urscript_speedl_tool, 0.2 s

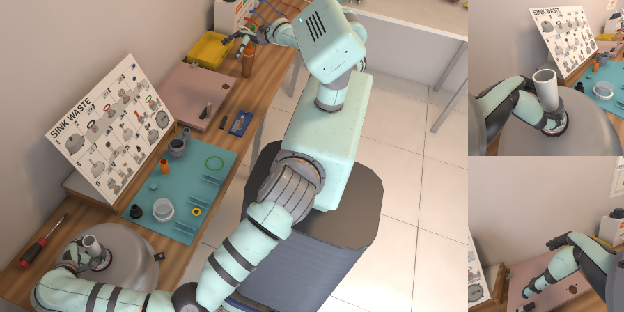R 36 781 1153, -72 57 -39, -48 0 88, 81, tips 13 -10 103, 18 89 104, 3 90 105. L -310 915 401, 42 82 39, 68 0 -73, 45, tips 15 -10 104, 20 -67 105, 5 -68 105. Base. Camera 1839, 5 77 63, 100 -6 0

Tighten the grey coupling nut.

speedl(in_tool([0.000, 0.000, 0.000, 0.00, 0.00, 0.00]), a=5) # right
rq_move(0) # right
set_thumb([0.000, 0.000, 0.000]) # right
set_index([0.000, 0.000, 0.000]) # right
set_middle([0.000, 0.000, 0.000]) # right
speedl(in_tool([0.000, 0.002, 0.000, 0.00, 0.00, 0.00]), a=5) # left
rq_move(160) # left
set_thumb([0.003, 0.025, 0.008]) # left
set_index([0.004, -0.013, 0.002]) # left
set_middle([0.000, -0.006, 0.004]) # left
set_base([0.000, 0.000, 0.00])
